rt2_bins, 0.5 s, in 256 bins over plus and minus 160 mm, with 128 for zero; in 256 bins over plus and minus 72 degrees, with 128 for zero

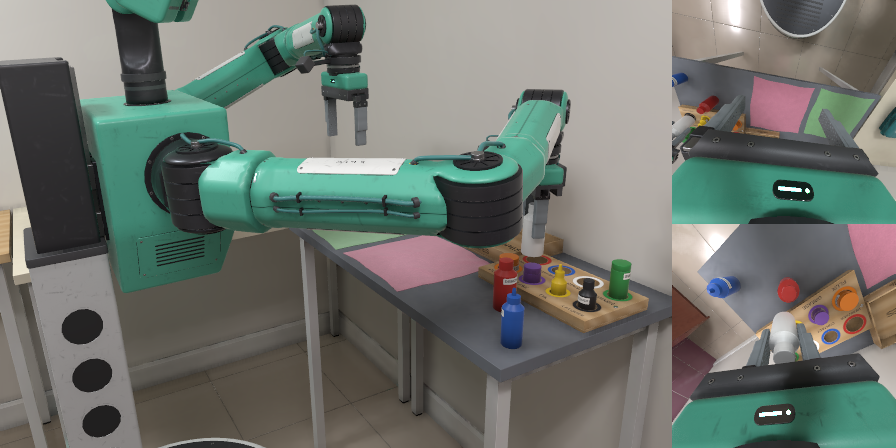R 633 -355 168, -1 0 -100, 42 91 0, 38. L 422 -48 317, 0 0 -100, 0 100 0, 110. Base. Camera -132 -1101 546, 42 85 -33, 89 -46 -5

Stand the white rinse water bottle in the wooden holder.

0 213 124 114 128 128 114 194 128 128 128 128 128 128 0 128 128 128
